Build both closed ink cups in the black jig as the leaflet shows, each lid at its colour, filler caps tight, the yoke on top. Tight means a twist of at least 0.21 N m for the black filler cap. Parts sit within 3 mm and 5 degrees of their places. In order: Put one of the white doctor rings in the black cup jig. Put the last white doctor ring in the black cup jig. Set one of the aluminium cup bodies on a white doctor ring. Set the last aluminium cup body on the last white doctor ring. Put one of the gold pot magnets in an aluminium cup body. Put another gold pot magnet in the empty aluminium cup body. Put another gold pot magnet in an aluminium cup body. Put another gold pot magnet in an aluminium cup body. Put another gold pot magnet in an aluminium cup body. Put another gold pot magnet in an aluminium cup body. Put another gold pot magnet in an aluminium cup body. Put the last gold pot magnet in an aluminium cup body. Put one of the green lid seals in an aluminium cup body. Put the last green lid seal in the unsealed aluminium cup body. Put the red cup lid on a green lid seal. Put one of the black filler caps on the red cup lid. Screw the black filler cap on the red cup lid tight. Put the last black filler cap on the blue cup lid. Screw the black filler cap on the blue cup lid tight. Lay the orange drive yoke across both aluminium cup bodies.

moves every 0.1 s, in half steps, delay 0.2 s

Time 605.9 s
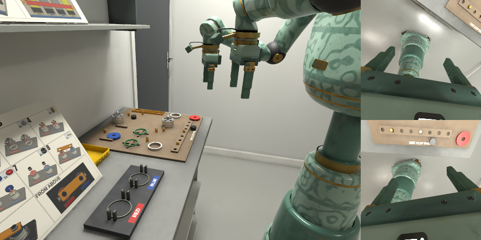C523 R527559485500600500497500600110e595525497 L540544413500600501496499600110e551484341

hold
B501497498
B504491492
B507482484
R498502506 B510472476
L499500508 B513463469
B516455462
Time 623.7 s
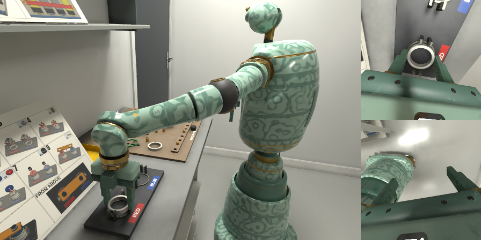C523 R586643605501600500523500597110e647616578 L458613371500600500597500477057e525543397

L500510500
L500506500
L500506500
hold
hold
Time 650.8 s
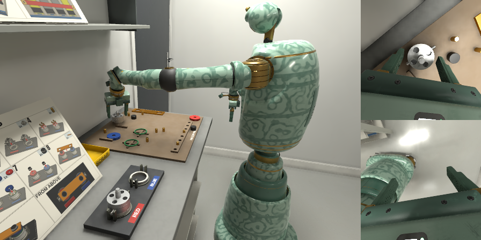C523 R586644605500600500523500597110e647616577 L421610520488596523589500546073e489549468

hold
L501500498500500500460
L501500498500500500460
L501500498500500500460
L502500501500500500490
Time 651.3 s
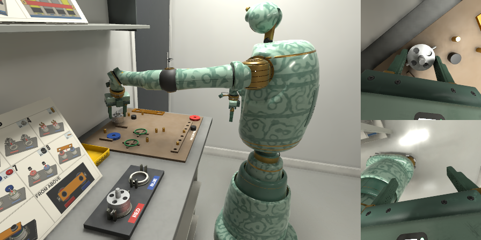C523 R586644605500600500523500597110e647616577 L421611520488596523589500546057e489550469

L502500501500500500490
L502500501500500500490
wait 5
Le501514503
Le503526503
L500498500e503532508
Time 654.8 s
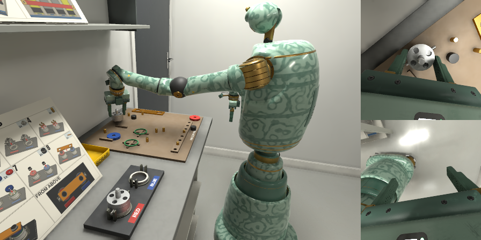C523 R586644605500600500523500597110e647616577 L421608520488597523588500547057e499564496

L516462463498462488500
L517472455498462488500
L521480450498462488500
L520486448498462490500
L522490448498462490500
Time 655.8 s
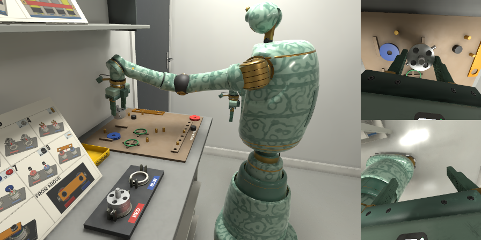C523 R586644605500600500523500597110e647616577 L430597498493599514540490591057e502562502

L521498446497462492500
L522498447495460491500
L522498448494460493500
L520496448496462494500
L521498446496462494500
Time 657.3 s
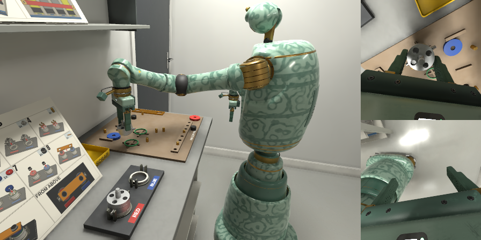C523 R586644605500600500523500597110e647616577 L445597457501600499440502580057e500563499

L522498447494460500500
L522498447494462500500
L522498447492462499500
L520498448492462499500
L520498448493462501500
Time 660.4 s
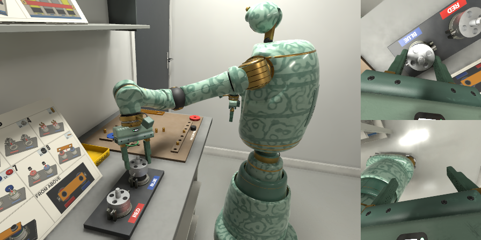C523 R586644605500600500523500597110e647616576 L467604402514597479414502449057e494570473

L502502501
L503504499
L501506498
L500510500
L500512500
L502514501
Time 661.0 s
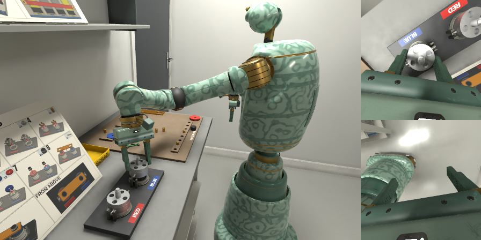C523 R586644605500600500523500597110e647616576 L467605402514597479414502449057e495571473

L500514500
L500510500
hold
L502500501
hold
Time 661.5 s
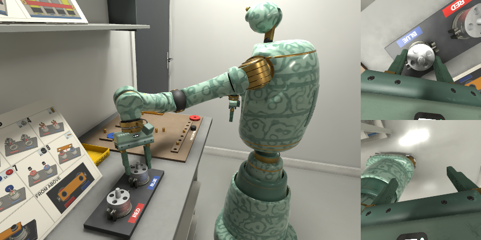C523 R586644605500600500523500597110e647616576 L467609402515597479414502449057e495573473

hold
hold
L501500498500500500516
hold
hold
hold
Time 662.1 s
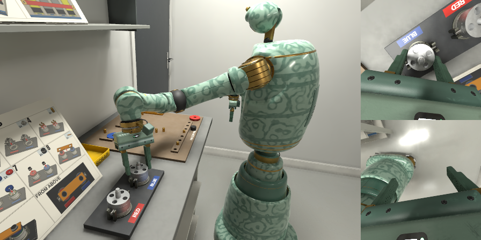C523 R586644605500600500523500597110e647616576 L467609402515597479414502449059e496573474

hold
hold
L502482501
L501462503
L500446511501506498500
L499442523503512499460
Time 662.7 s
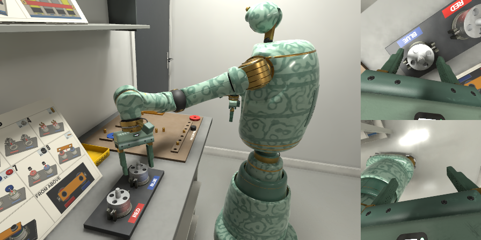C523 R586644605500600500523500597110e647616576 L468607402515597479414502449073e495572474

L499454543507522499460
L499472560510530498472e504490541
L498490571510536496500
L498498573510538496500
L499500574512538497500
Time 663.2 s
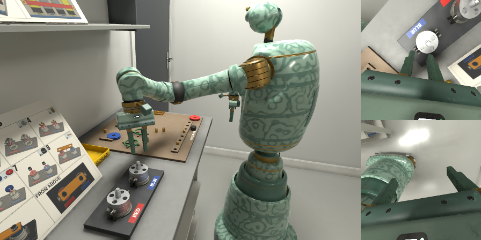C523 R586644605500600500523500597110e647616576 L467596412512597481406505465028e494566480

L498500573512538498500
L498500573512536498500
L497500575510536498500
L497498575509538499500
L498500573509538499500
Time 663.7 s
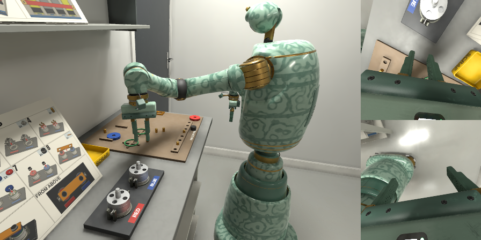C523 R586644605500600500523500597110e647616577 L466596431509599487400509499028e498566494

L498500571511538500500
L498502573511538500500e526502541
L498504573508538501500
L498508573508538501500
L498512571508538501500
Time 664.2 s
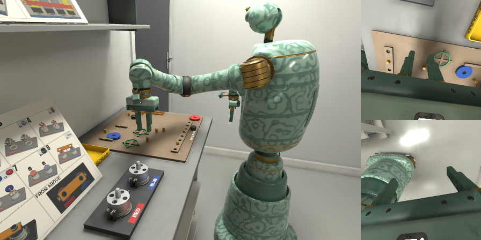C523 R586644605500600500523500597110e647616577 L466596450505600493406507534028e505566506

L498522566507538503500
L498536556507536503500
L497546542507534503500
L500542522506524502500
L501532509502514501500
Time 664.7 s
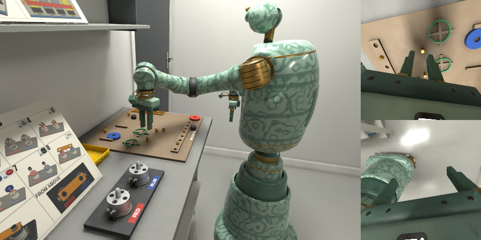C523 R586644605500600500523500597110e647616577 L465602467501600498423502563028e514569515

L500518500
hold
L501500498
hold
L500502500
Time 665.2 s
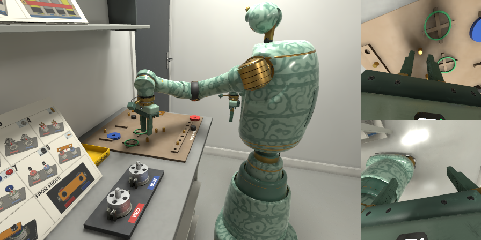C523 R586644605500600500523500597110e647616577 L465608469500600500429500570028e517573515

L501514498
L502528496502500501500
L502532496
L501526498e510524491
L500516500
hold
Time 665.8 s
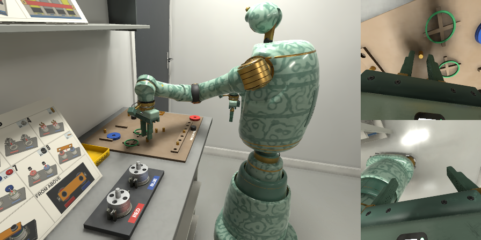C523 R586644605500600500523500597110e647616577 L465614469500600501429500570028e518576514

hold
L502500501500500500472
hold
hold
hold
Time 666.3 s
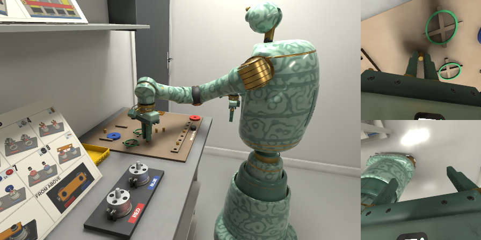C523 R586644605500600500523500597110e647616576 L465615469500600500429500570011e518578513

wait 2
L501482498
L500460496500498500500
L500438485500494500500
L499426467500490500500
L498426438500486500500
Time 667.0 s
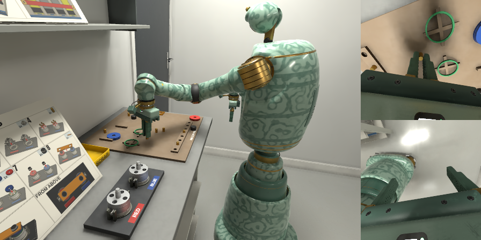C523 R586644605500600500523500597110e647616577 L465610468500600500428500569011e517576514

L495436413500484500500
L493454397498484499500
L492468390498486499500
L493478388500486500500
L493484387500486500500
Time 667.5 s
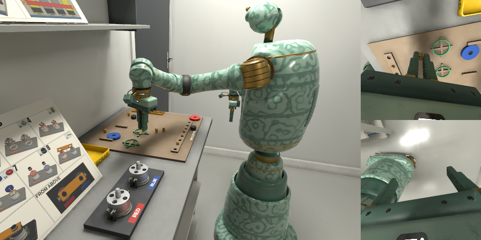C523 R586644605500600500523500597110e647616576 L464595449500600500420500560011e504564505

L492490384497484501500
L492492384497484501500
L492494386499486502500
L492494386499486502500
L492494386497486501500
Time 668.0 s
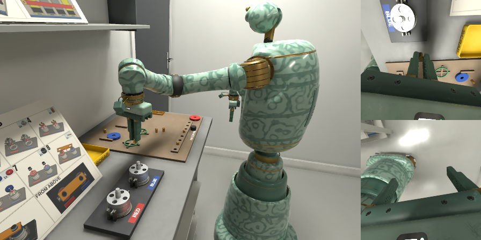C523 R586644605500600500523500597110e647616576 L461591419501600501413500549011e493560482

L492494384497484501500
L492494384499484502500
L492494386499486502500
L490498385497486501500
L491506388497486501500
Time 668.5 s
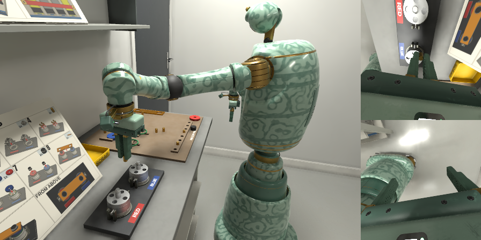C523 R586644605500600500523500597110e647616576 L459590390501600501407500537011e490554454

L492524406498486504500
L493542428498488504500
L495546461497492501500
L497540486497496501500
L498528499
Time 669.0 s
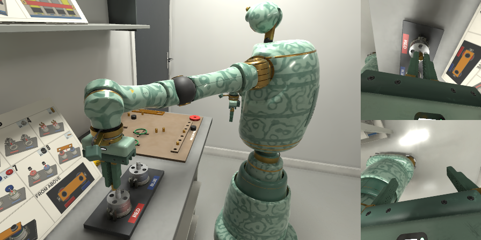C523 R586644605500600500523500597110e647616576 L457596366501600501403501526011e499548425

L499516502
hold
hold
hold
L501502503
L503504503
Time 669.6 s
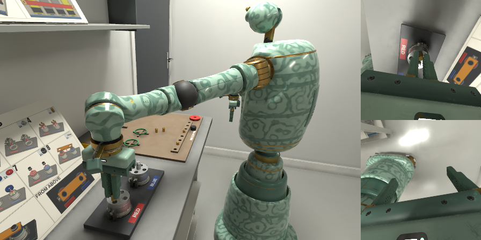C523 R586644605500600500523500597110e647616577 L457601366500600500403500525011e500552423

L502508501
L500512500
L500512500
L502512501
L502512501
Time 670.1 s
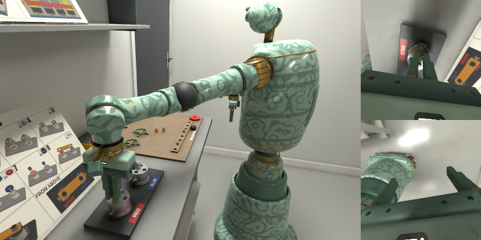C523 R586644605500600500523500597110e647616577 L457603366500600500403500525011e500553424

L500510500
L500506500
L501504498
hold
hold
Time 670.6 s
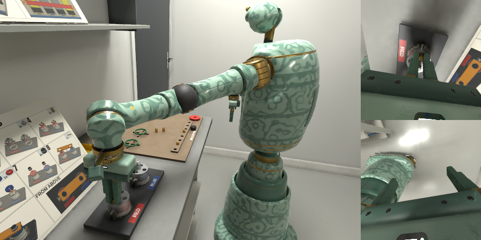C523 R586644605500600500523500597110e647616577 L457605366500600500403500525011e500554424

hold
L500504500500500500512
hold
hold
hold
hold
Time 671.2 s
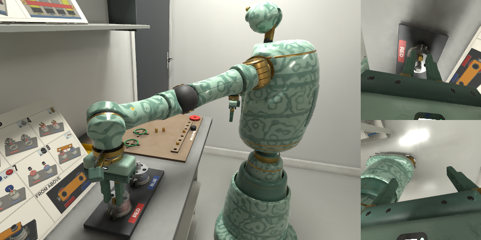C523 R586644605500600500523500597110e647616576 L457606366500600500403500525023e501555423

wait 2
L502480501
L503462503500502500500
L507450514500510500500
L511450524500518500500
L509468521500516500500
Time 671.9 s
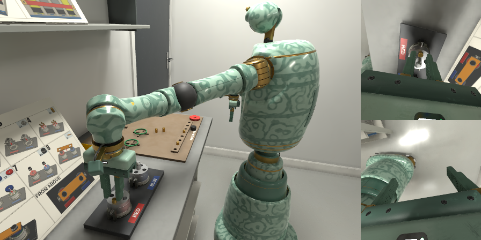C523 R586644605500600500523500597110e647616577 L457601366500600500403500526023e500553424

Le488478519
Le491464511
Le492458510
Le493460506
L502500501e495460507
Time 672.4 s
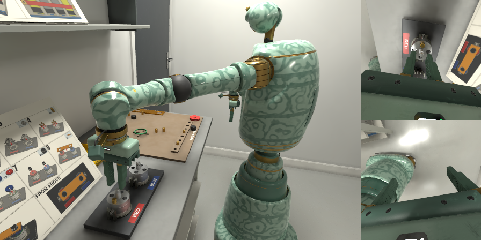C523 R586643605500600500523500597110e647616576 L459596369500600500406500534023e496548431

Le497456501
Le501458498
L503498499e503458493
L503500499501498498500e510458491
Le509460489
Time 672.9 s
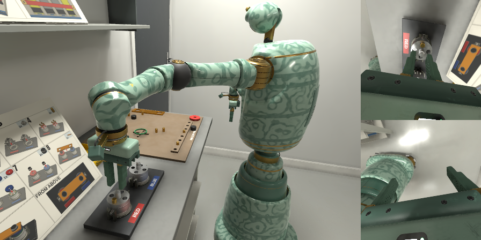C523 R586644605500600500523500597110e647616577 L459596370500600500406500535023e495538432

L502500501e511462489
Re501500503 Le516452483
L504496510500508500505e510456496
L517492533500522500500e494456541
L524490556500532500500e483452571
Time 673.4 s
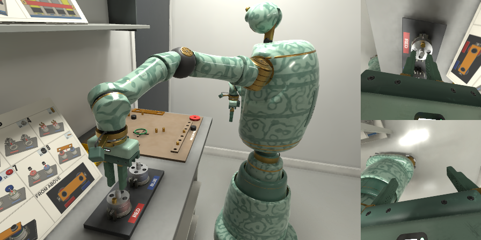C523 R586644605500600500523500597110e647616577 L459596370500600500406500534023e498527429

L529488566498538499500e483454577
L530492567498540499500e489458573
L530498567500540500500e492466570
L530498567501538498500e496470566
L530498567501538498500
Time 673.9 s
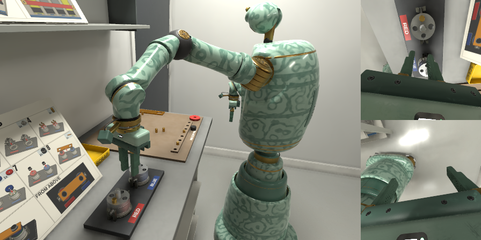C523 R586644605500600500523500597110e647616577 L465594384499600500421500561028e495516444

L530498567501540498500
L529498566501540498500
L529500566501540498500
L528500568500540500500
L528500568500538500500
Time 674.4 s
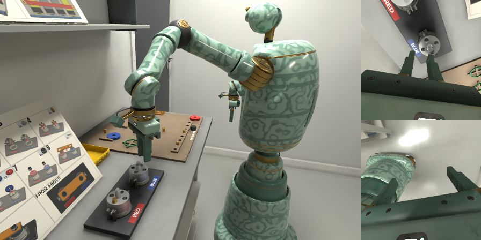C523 R586644605500600500523500597110e647616577 L472594401500600500447500585028e495508461

L529498566501538498500e519476553
L529498566501540498500
L529498566501540498500
L529498566500538500500
L528500568502538501500
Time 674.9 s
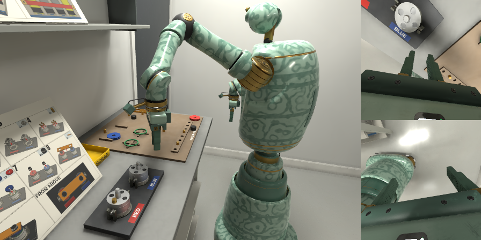C523 R586644605500600500523500597110e647616577 L480594419500600500480500598028e500503476

L529500566503538499500
L529500566501538498500e531484550
L529500566500540500500e536482550
L529500566500540500500
L529504566501538498500
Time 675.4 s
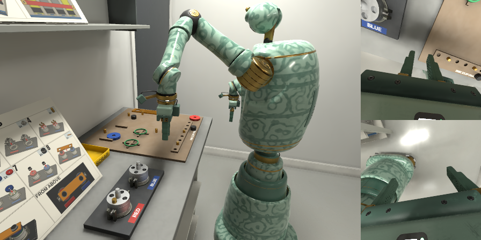C523 R586644605500600500523500597110e647616577 L487594436499600500515500599028e507498491

L527508565501538498500
L527514564500538500500
L526522561500540500500
L524532556503538499500e520502526
L519544543503538499500e501506507
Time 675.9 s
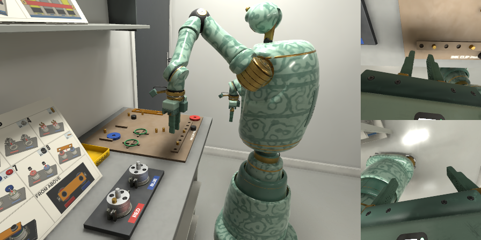C523 R586644605500600500523500597110e647616577 L494597453499600499548501588028e516497504

L513548527500532500500e490514502
L505542513500522500500
L500528504500510500500
L500514500
hold
